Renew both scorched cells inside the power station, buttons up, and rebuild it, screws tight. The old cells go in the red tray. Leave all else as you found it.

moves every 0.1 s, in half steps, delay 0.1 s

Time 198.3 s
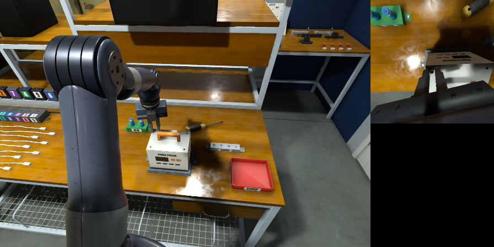C543 R468643397500600499599500514015e462538327

hold
hold
R501498499
R501498499500492500500
R501498499501450501500
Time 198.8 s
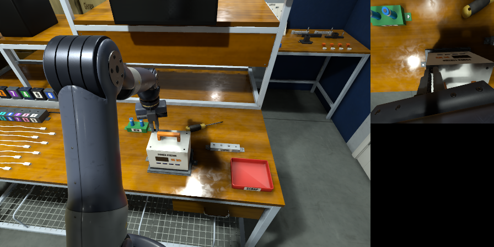C543 R468643397500600499599500514008e462538327

R501498499501406501500
R501498499501384501500
R501498499500380500500
R501498499500382500500
R501498499500378503500
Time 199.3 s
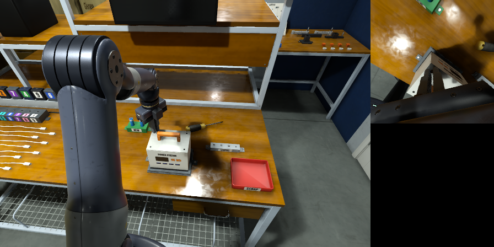C543 R468643397501600500550500587008e462537327

R501500499500378503500
R501500499500382500500
R501500499500380500500
R500500497500380500500
R500500497499380501500
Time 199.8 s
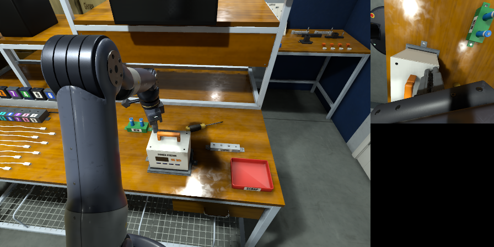C543 R468643398501600501443500582008e462537326

R500500497499380501500
R500500497500380503500
R500500497501382501500
R500500497500382500500
R500500497500380500500
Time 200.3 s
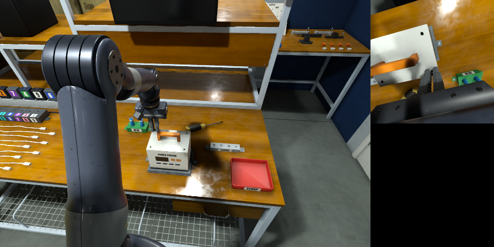C543 R468643398499600501400500496007e462537326

R500500497499380501500
R503500497499378501500
R503500497500380500500
R503500497501378501500
R501500499500380500500
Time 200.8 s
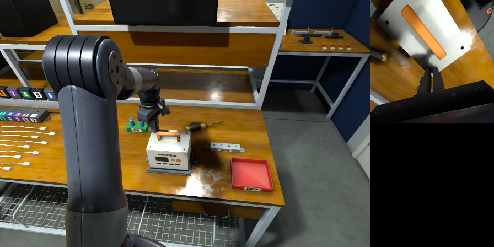C543 R468642397499600500471500404008e462537327

R501500499500380500500
R501500499500378500500
R501500499501380501500
R501500499500382503500
R501500499500388503500
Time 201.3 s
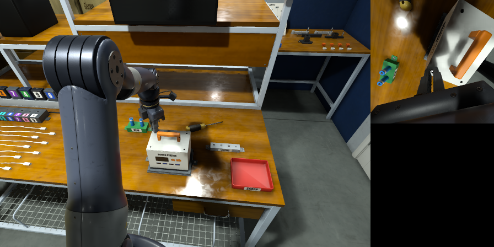C543 R468642397500600499574500432008e462538327

R501500499500428500500
hold
hold
hold
R501500499500550500510
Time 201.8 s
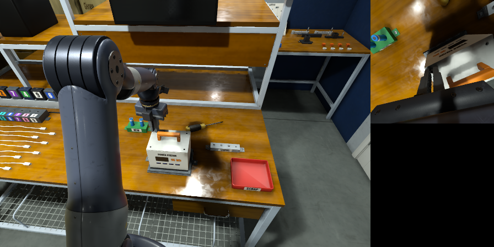C543 R468642397500600499595499469008e462538327

R501500499501600499508
R501500499501616499500
R501498499500618500500
R501498499500620500500
R501498499501620499500
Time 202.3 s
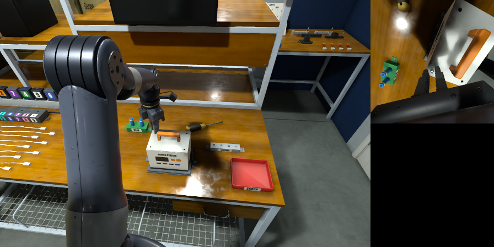C543 R468643397499600499533500406016e462538327

R499498499500620497500
R499498499499618499500
R501498499500620500500
R501498499500622500500
R501498499500618500500
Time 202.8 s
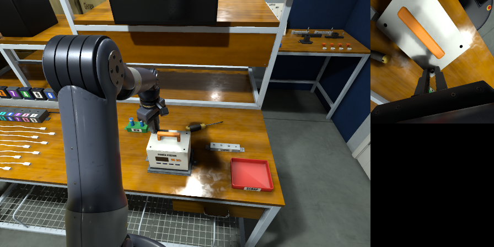C543 R468642397499600500429500429016e462537326

R501500499501620499500
R501500499501618499500
R501498499500618500500
R501498499500618500500
R501500499499618499500
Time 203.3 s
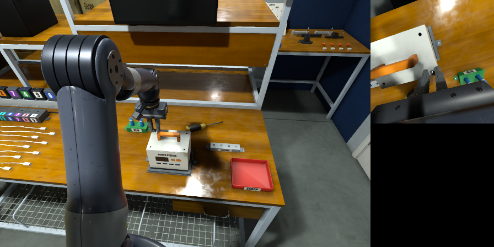C543 R468642398500600501403500523016e462537326

R500500497499618499500
R501498499500620500500
R501498499501620499500
R501498499501620499500
R500498497501620499500
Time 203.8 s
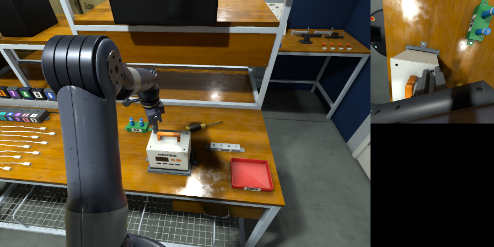C543 R468643398501600500489500599016e462537326

R500498497500618500500
R501500499500622500500
R501500499500620500500
R500498497499618499500
R500498497499612499500
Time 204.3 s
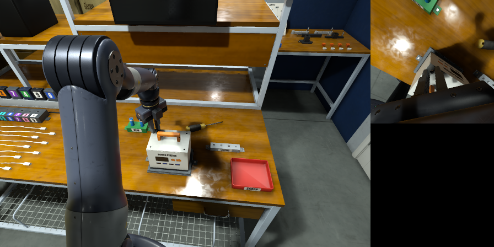C543 R468643397500600499585500553016e462538327

R501500499501570499500
R501500499501524499500
hold
hold
R500498497500500500484
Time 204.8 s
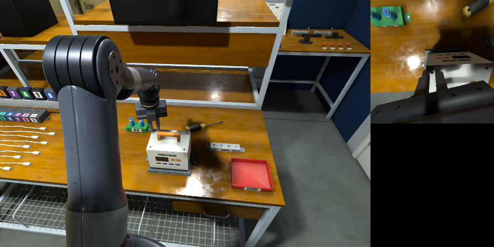C543 R468643398501600499599499514016e462538327

hold
hold
hold
R501500499500492500500
R501500499500450500500
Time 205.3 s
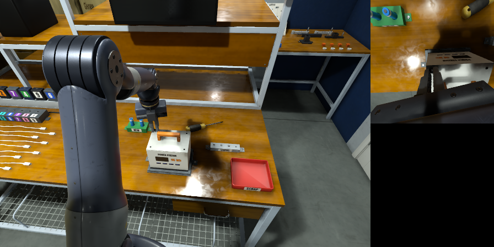C543 R468642397501600499599499514008e462538327

R501500499500404503500
R501500499500384503500
R501500499500380500500
R501500499500382500500
R501500499500380503500
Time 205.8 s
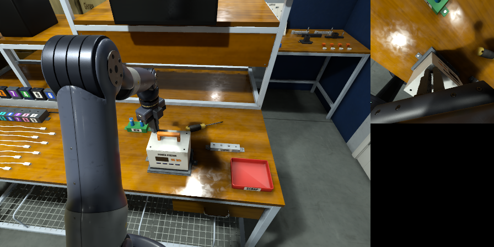C543 R468642397501600500539499592008e462537327

R501500499500380503500
R501500499500380500500
R501500499500380500500
R501500499500382500500
R501500499499380501500
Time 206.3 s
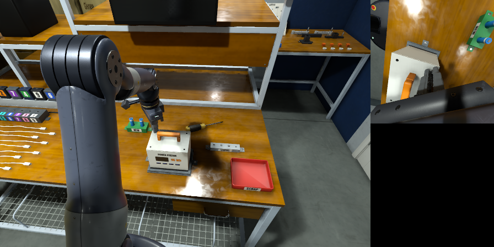C543 R468642397501600501443500582008e462537326

R501500499499380501500
R501500499501380501500
R501500499501382501500
R501500499500380500500
R501500499500380500500
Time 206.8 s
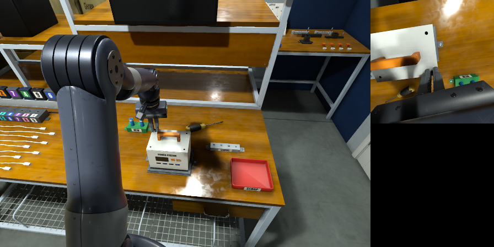C543 R468642397499600501401500484008e462537326

R501500499500382500500
R500500497499380501500
R500500497499378501500
R501500499501380501500
R501500499501382501500
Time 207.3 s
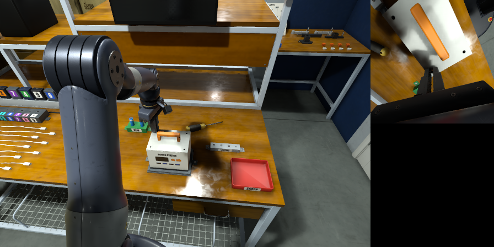C543 R468642397499600500482500402008e462537327

R501500499501382501500
R501496499500382500500
R501494499500388500500
R501494499500432500500
R500498497500476500500
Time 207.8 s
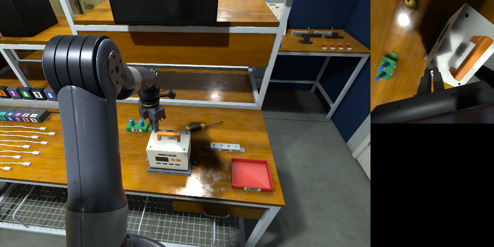C543 R468642397500600499571499429008e462537327

hold
hold
R504484498
R511470500
R534464499501504501500
